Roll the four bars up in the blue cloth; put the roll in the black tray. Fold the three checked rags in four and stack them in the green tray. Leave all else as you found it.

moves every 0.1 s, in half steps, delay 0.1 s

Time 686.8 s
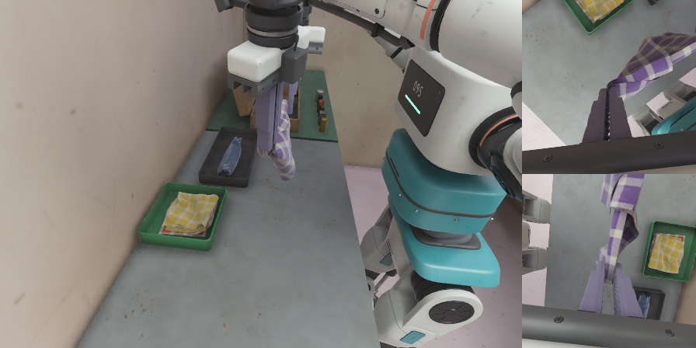C536 R512573403498599486401500511013e549517478 L502567355502599517554485583003e549515288

hold
L500500498
hold
hold
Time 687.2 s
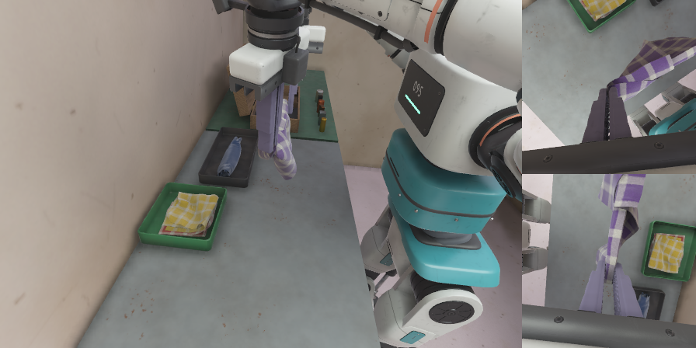C536 R512572403498599486401500511013e549517477 L502567354502598517552484584003e549515287

hold
hold
hold
hold
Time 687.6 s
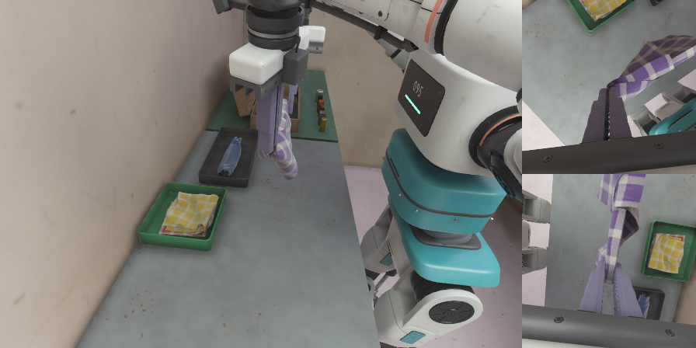C536 R512573403498599486401500511013e549517478 L502567354502598517552484584003e549515287

hold
hold
hold
hold
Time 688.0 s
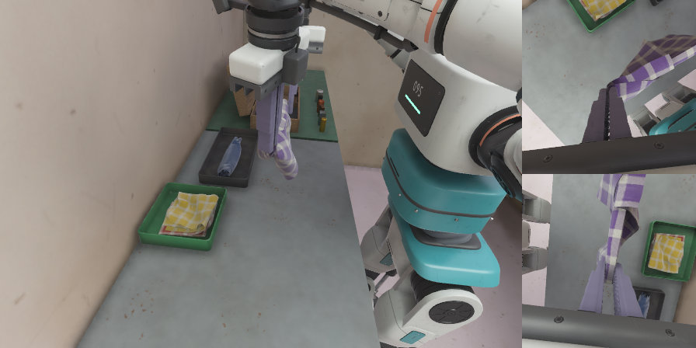C536 R512573403498599486401500511013e549517478 L502567354502598517552484584003e549515287

hold
hold
hold
hold
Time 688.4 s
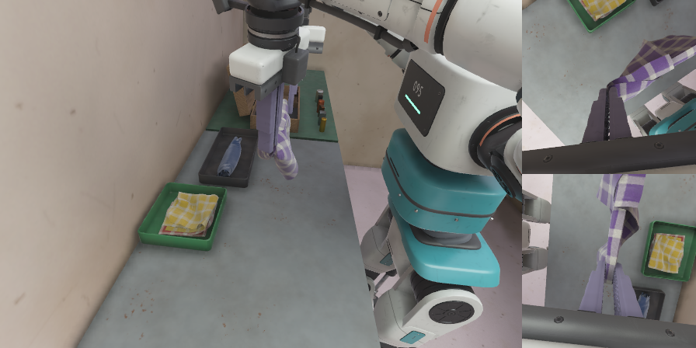C536 R512573403498599486401500511013e549517478 L502567354502598517552484584003e549515287

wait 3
R500498500 L502506502500496500500
R500496498 L504512504502492498500
R500492496 L504520504504488496500
R501490494502500498500 L505528507507482495500
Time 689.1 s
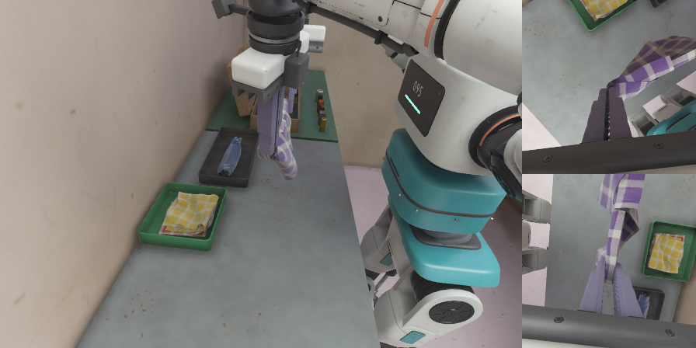C536 R512572403498599486401500511013e549517477 L502569355502598518549483586003e549515286

R499488492 L507536511509478495500
R499486492502500500500 L509540513511474493500
R499486492502500500500 L509544513511470491500
R499486492502500500500 L509548513513468489500
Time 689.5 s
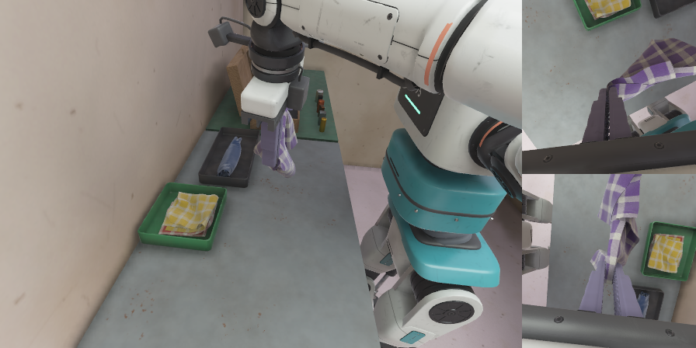C536 R512569401499599488401500511013e549516475 L504577357503597525532475591003e550519283

R499488492502500500500 L509548513513468489500e508518481
R499488492502500500500 L509546511513468487500
R500490496 L507540511511468487500
R500494498 L505538509512470485500
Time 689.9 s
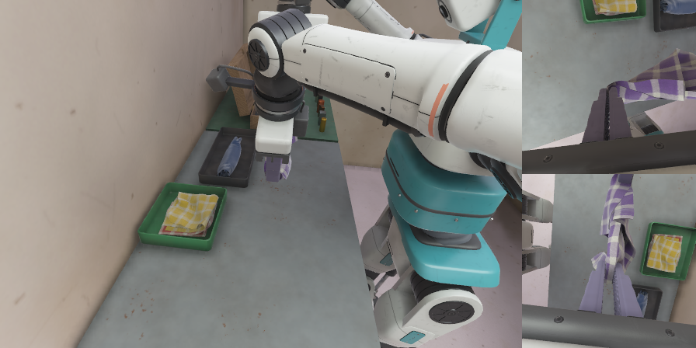C536 R512567399499599489401500511013e549514471 L506587360504593536506464593003e551523279

R500498498500500500495 L505532507511472487500
R500500500500500500495 L504524504509474487512
R500500500500500500495 L502518502508476487500
L500512500507478489527
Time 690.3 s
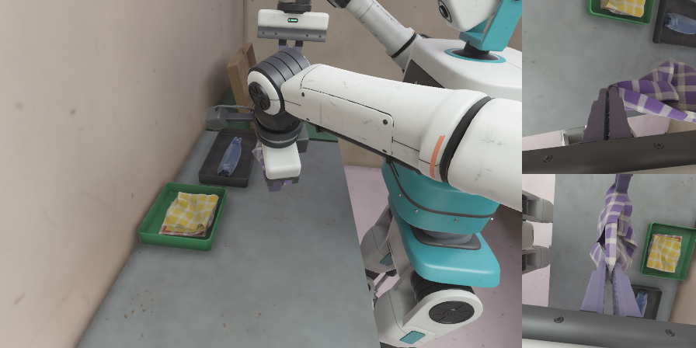C536 R512566399499599489401500511011e549514471 L507594361505590544483458589003e552528275

R498498500 L500508498507480489500
R500496496 L500506498509480489528
R501496492 L497504488511480487500
R499496492 L497504472512480485507e521536470
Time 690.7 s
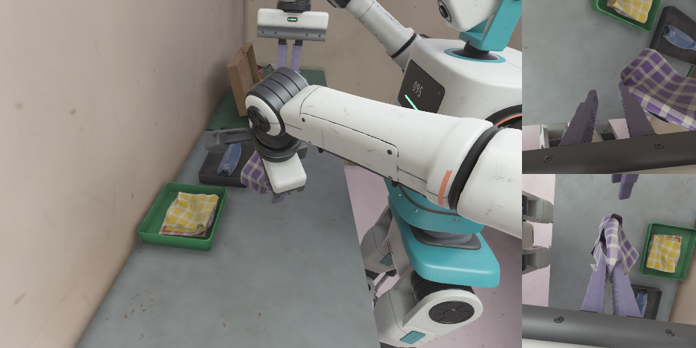C536 R512566399499599489401500511011e548514470 L507595361505586550466454582036e554531272

R499496490 L495504455512478485500
R499496490 L494502445514478483507
R499498492 L495500451514480483500
R499498492 L496502465514480481500
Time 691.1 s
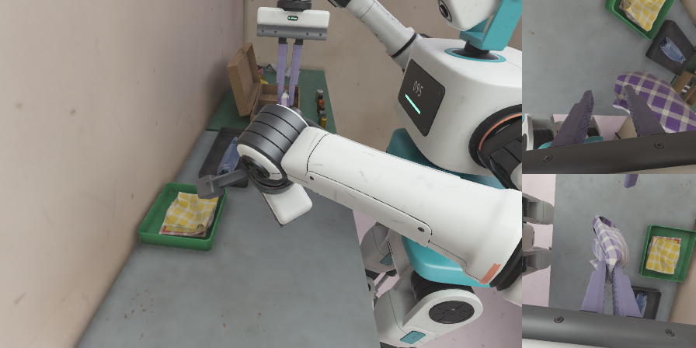C536 R512565397499599489401500511011e548514469 L506596351507580560447452570050e560539266

R501500490 L498506484512480481500
R501500490502500500500 L501510494510478479500e509526491
R503500488 L502514500511478477500
R503500488 L504518502513478477500
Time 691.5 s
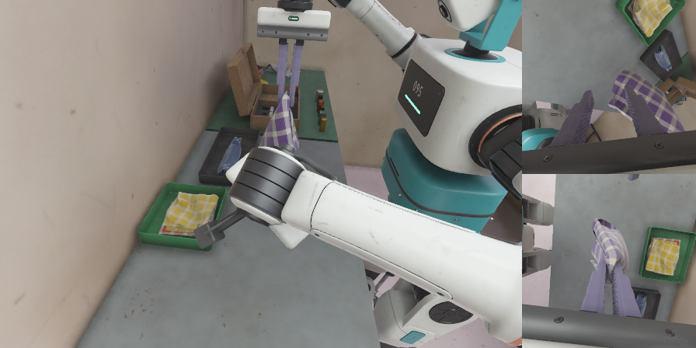C536 R512565395499600490401500511011e548513466 L505597347508573568430455556050e564544262

R503500488e503492490 L504522502513478477500
R503500490 L504526502513478475500
R503500490 L504528502511478473500
R503500490 L506530503511478471503
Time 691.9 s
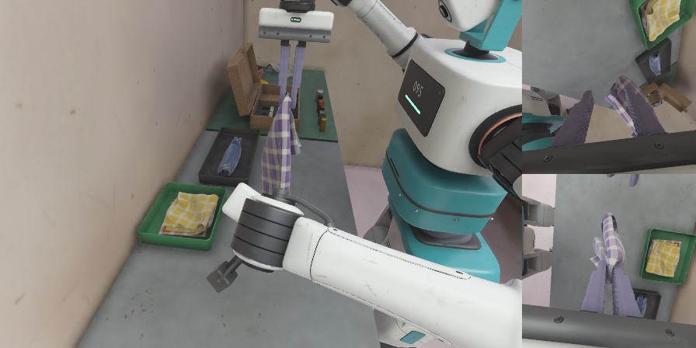C536 R513565392499600490401500511011e548512464 L506603348508564576415465539050e566548261

R505500492502500498500 L506530503511480473500
R505500492 L506532503511482473500
L506530503509484475500
R500498498 L506530503509484475500e500518498
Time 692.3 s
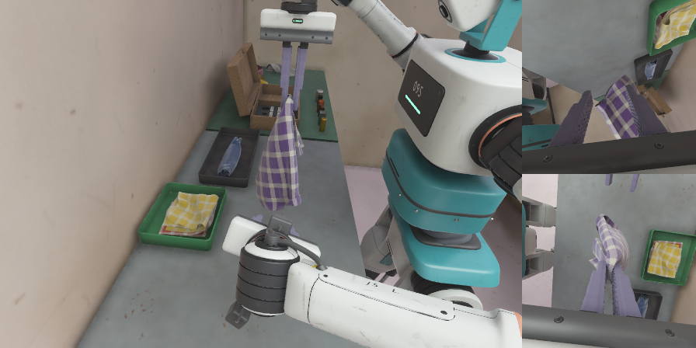C536 R514565390499600491401500511011e548512462 L508609349510556582405482523053e566551260

L506526505509486477500e500520498
L506524503506488481500
L504522502506490485500
L504518502506492487500
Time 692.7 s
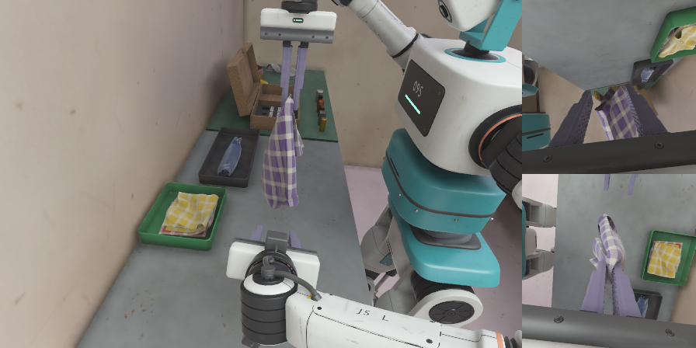C536 R514565390499600491401500511011e548512462 L509615349510550586401497513053e566555260

L502512500503494490500
L502508500501498494500
hold
L502502500500500498500
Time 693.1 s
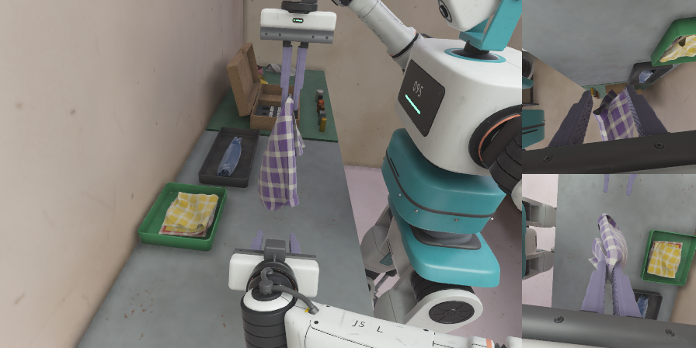C536 R514565390499600491401500511011e548512462 L509617349510547588401503510053e565556261

L500500500
hold
hold
hold
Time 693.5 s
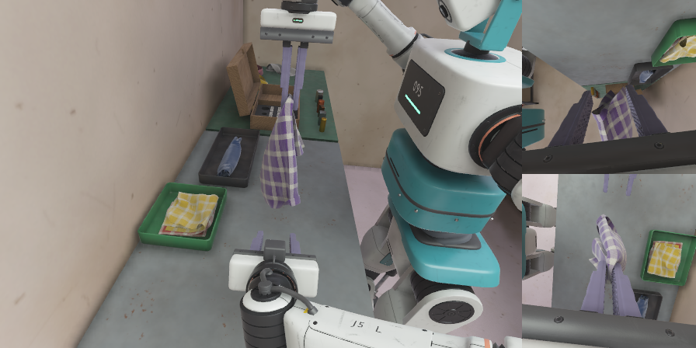C536 R514565390499600491401500511011e548512462 L509617349510547588401504509053e565556261

hold
hold
hold
hold
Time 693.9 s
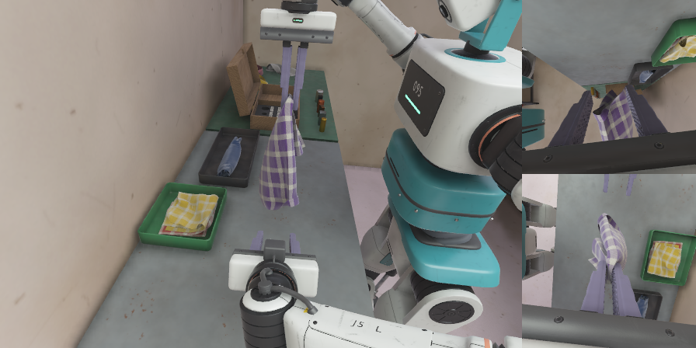C536 R514565390499600491401500511011e548512462 L509617350510547588401503509053e565556261

hold
hold
hold
hold
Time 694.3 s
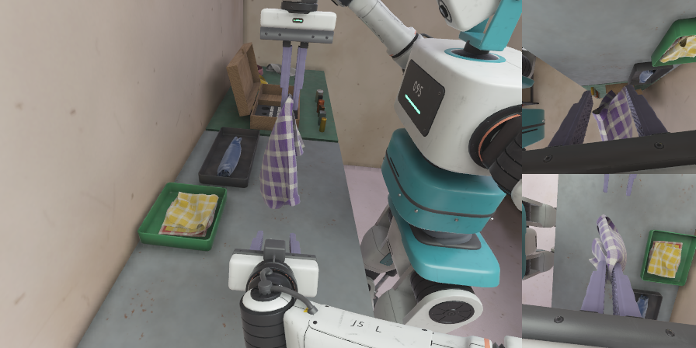C536 R514565390499600491401500511011e548512462 L509617350510547588401503510053e565556261

hold
hold
hold
hold
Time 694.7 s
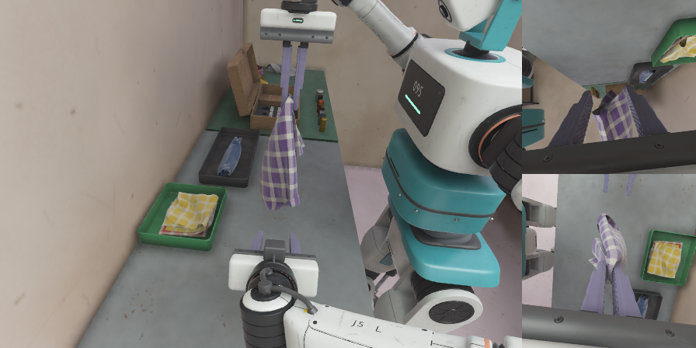C536 R514565390499600491401500511011e548512462 L509617350510547588401503510053e565556261

hold
hold
hold
hold
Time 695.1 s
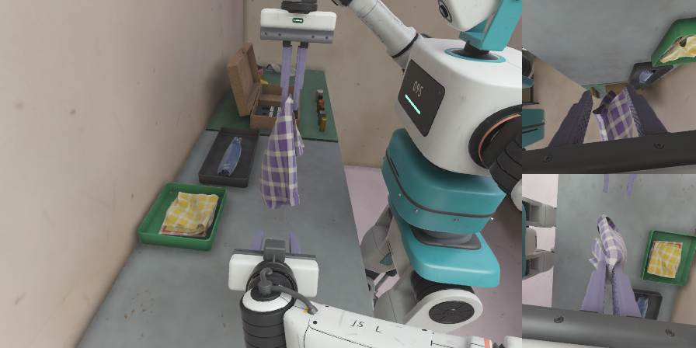C536 R514565390499600491401500511011e548512462 L509617350510547588401503510053e565556261

hold
hold
hold
hold
hold
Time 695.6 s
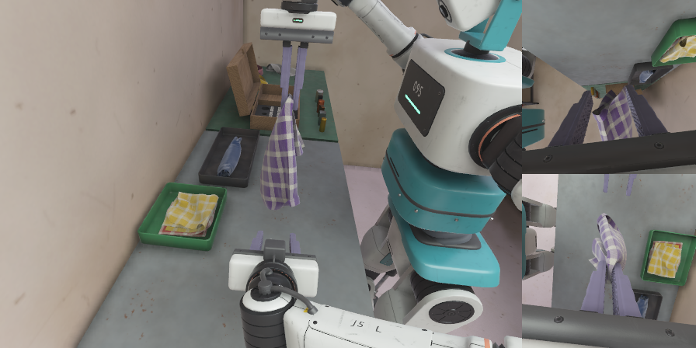C536 R514565390499600491401500511011e548512462 L509617350510547588401503509053e565556261

hold
hold
L507484507502498496500
L514464516507496493500
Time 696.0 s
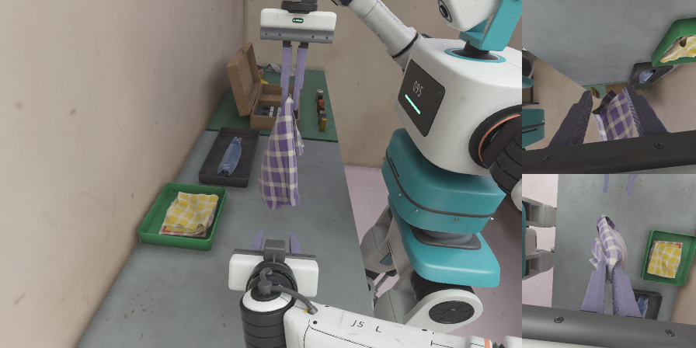C536 R514565390499600491401500511011e548512462 L509617350510547588401504509053e565556261

L519444526509494489500
L524432535512494485500
L524440541512494485500
L518456540509496489500
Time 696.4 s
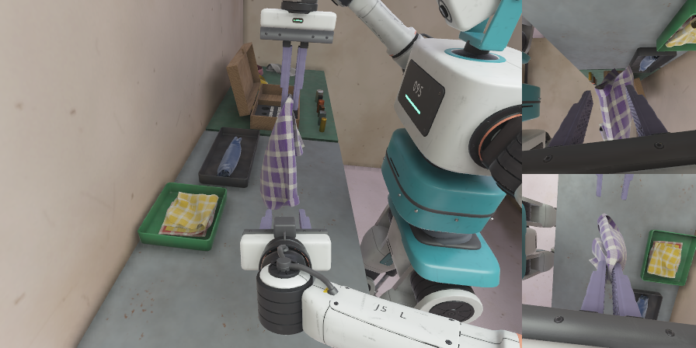C536 R514565390500600491401500511011e548512462 L514605356510540591401512506053e569555259

L511478542507498493500
L509498545504500496500
L507508547
L505510545502500500500
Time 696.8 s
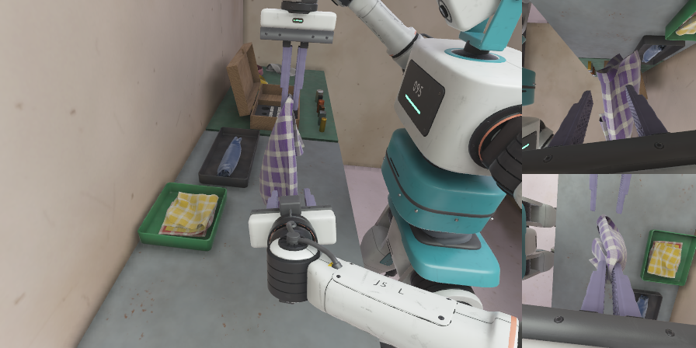C536 R514565390499600491401500511011e548512462 L516601366511535593402517505053e568555260

L504510535
L504508523502500500500
L501504512
hold
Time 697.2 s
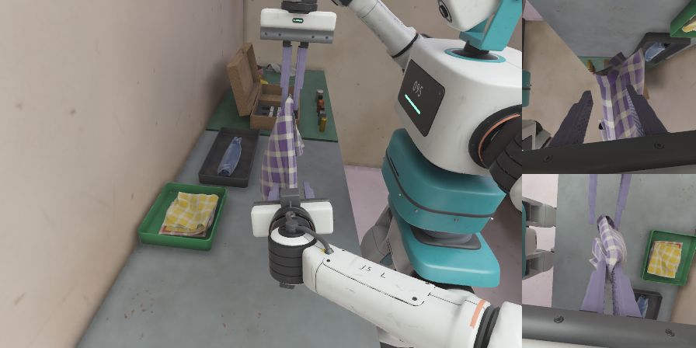C536 R514565390499600491401500511011e548512462 L517603372511534593402517505053e563555262

hold
L500500498500500500490
hold
L500500500
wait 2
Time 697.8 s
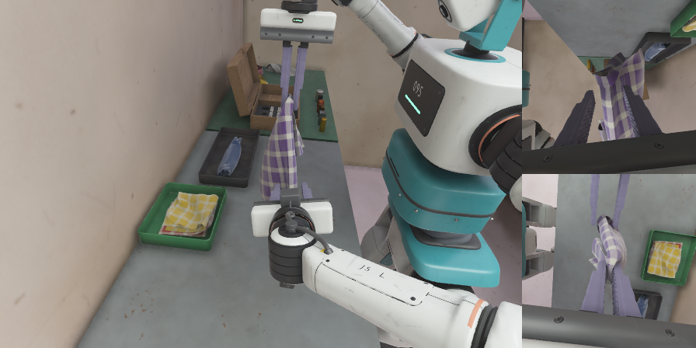C536 R514565390499600491401500511011e548512462 L517603372510534593402517505043e563555262

hold
L500500500500500500491
hold
L502500500500500500491
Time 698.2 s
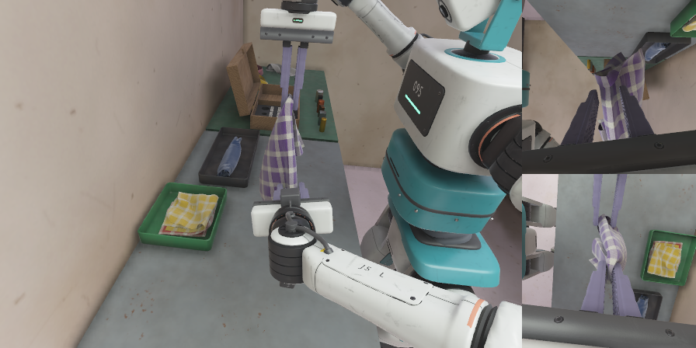C536 R514565390499600491401500511011e548512462 L517603372510534593402517505034e563555262

hold
hold
L500500500500500500490
hold
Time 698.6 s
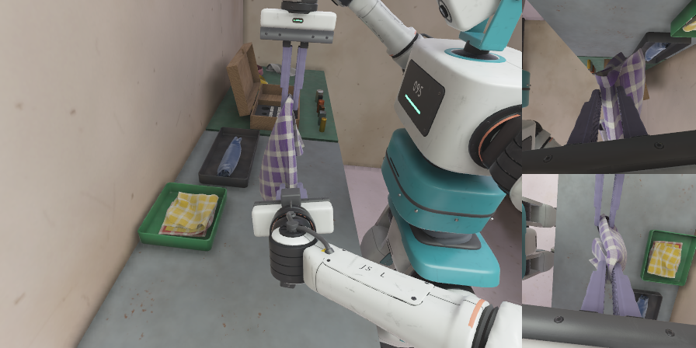C536 R514565390499600491401500511011e548512462 L517603372510534593402517505017e563555262

hold
hold
hold
hold
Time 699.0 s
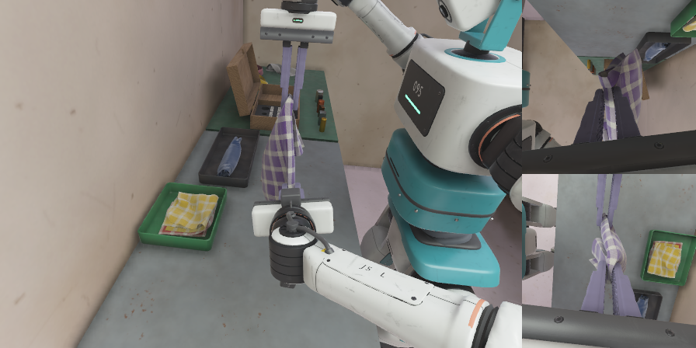C536 R514565390499600491401500511011e548512462 L517603372510534593402517505015e563555262

hold
hold
hold
hold
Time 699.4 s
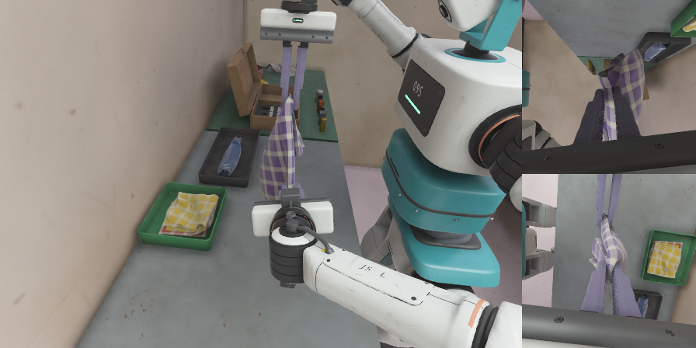C536 R514565390499600491401500511011e548512462 L517603372510534593402517505015e563555262

hold
hold
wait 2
L500504498
L502510496
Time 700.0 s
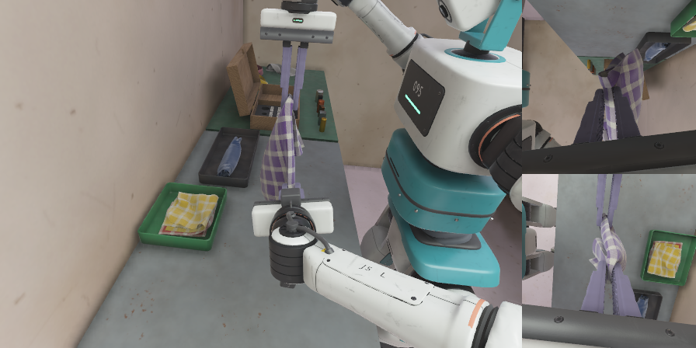C536 R514565390499600491401500511011e548512462 L517603372510534593402517505015e563555262

L503518492e500498502
L503522490
L503524490
L503526490
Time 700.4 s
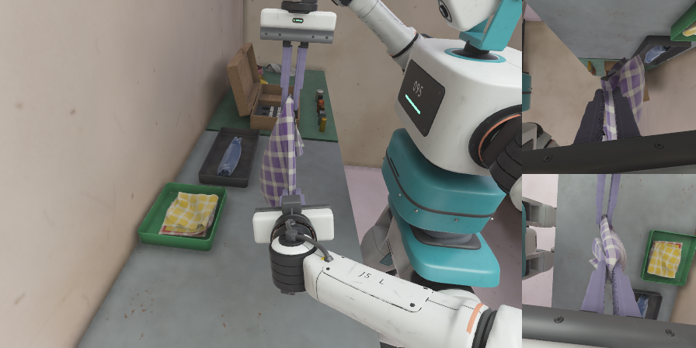C536 R514565390499600491401500511011e548512462 L518607371510534593401516505015e563555262

L503520492
L502514496
R500500500
hold
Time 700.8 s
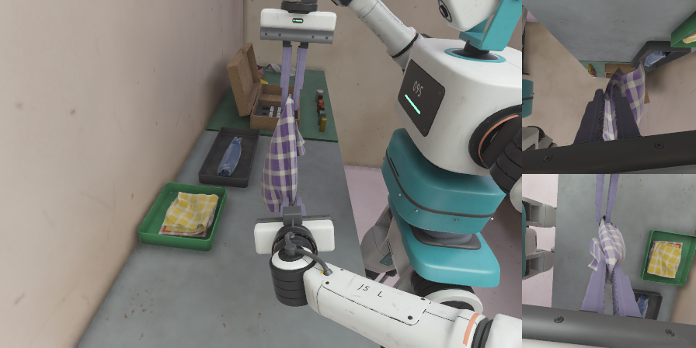C536 R514565390499600491401500511011e548512462 L519611370510534594402517505015e563557262

hold
hold
hold
hold
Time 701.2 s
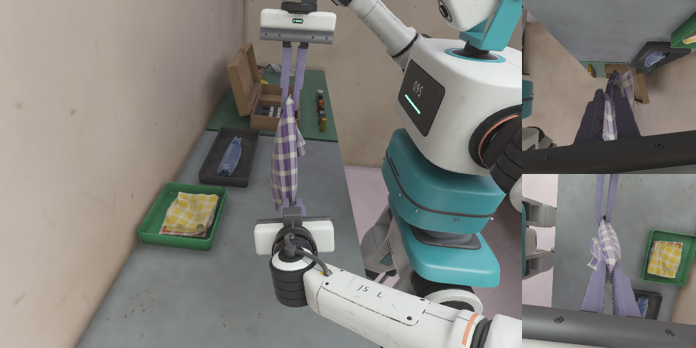C536 R514565390500600491401500511011e548512462 L519611370510534593402517505015e563557262

hold
hold
hold
hold
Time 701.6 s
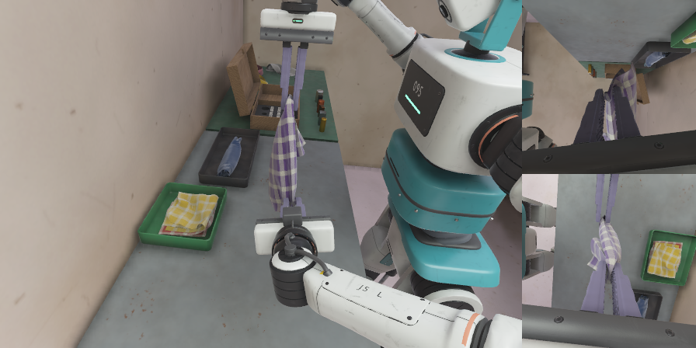C536 R514565390500600491401500511011e548512462 L519611370510534593402517505015e563557262

hold
hold
hold
hold
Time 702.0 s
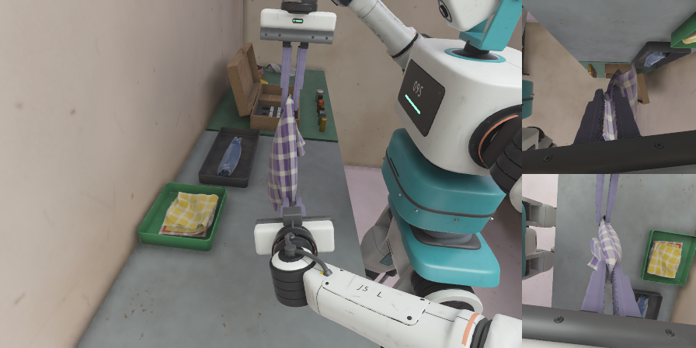C536 R514565390499600491401500511011e548512462 L519611370510534593402517505015e563557262

hold
hold
hold
hold
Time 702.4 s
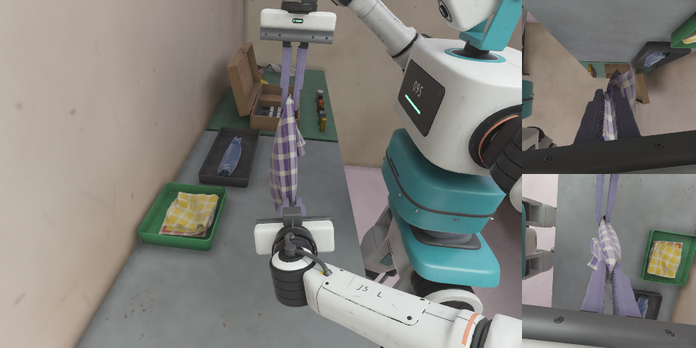C536 R514565390499600491401500511011e548512462 L519611370510534593402517505015e563557262

hold
hold
hold
hold
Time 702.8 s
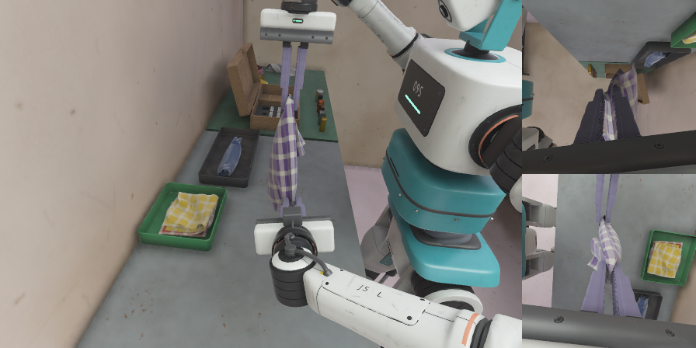C536 R514565390499600491401500511011e548512462 L519611370510534593402517505015e563557262

hold
hold
hold
L500504498
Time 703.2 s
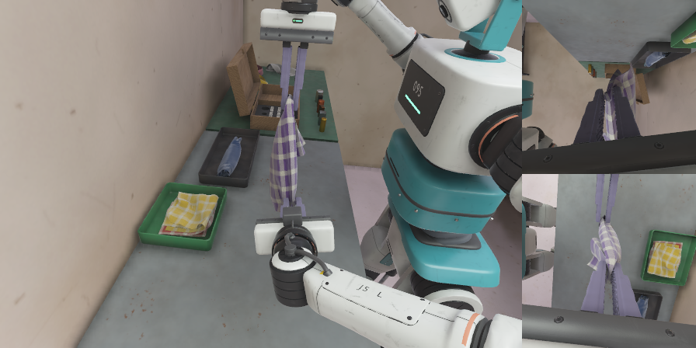C536 R514565390499600491401500511011e548512462 L519611370510534593402517505015e563557262

L500506496
L500508496
L500510496
L502510496
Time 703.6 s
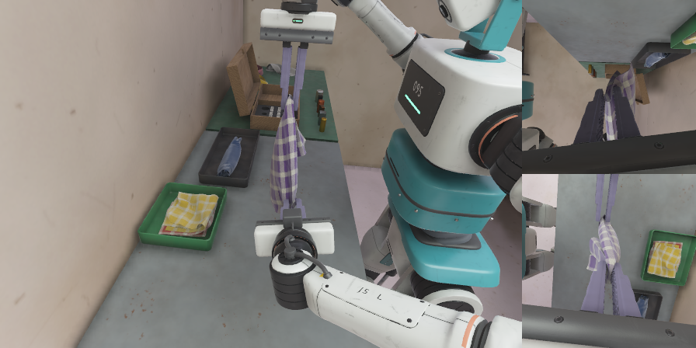C536 R514565390500600491401500511010e548512462 L519612369510534594401516505015e563557262

L502508496
hold
hold
hold
